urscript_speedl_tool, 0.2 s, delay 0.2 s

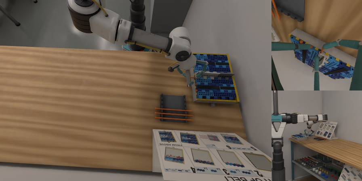R 323 641 285, 51 82 -27, 27 15 95, 39, tips 0 -26 168, 23 13 167, -23 13 167. Base. Camera 682, 0 94 34, 100 0 0

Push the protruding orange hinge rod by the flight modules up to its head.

speedl(in_tool([-0.022, 0.005, 0.017, 0.00, 0.00, 0.00]), a=5)
rq_move(197)
set_thumb([0.000, 0.000, 0.000])
set_index([0.000, 0.000, 0.000])
set_middle([0.000, 0.000, 0.000])
set_base([0.000, 0.000, 0.00])
